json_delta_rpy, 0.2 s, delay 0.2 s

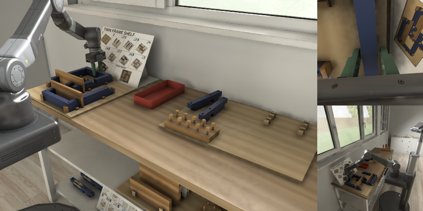R 683 294 44, 0 -1 -100, 100 1 0, 34. Base. Camera -293 -989 609, 69 58 -44, 64 -77 0

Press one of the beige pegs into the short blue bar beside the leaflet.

{"arm": {"position": {"x": -4.4, "y": -17.0, "z": 31.0}, "rotation": {"roll": -0.2, "pitch": 0.1, "yaw": -2.3}, "grip": 0.27}}
